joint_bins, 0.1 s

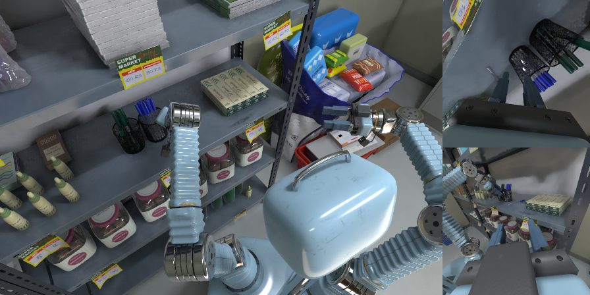R joints 18 3 25 93 64 80 -94, 439 -65 1013, 3 100 -8, 100 -3 3, 50. L joints 24 -27 18 91 -34 74 -26, 336 431 1002, 50 47 -73, 6 82 57, 32. Torso joints 254. Camera -208 144 1620, 61 13 -78, 17 -98 -3

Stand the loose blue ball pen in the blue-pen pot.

128 128 128 128 128 128 128 135 127 136 137 127 120 134 119 87 128
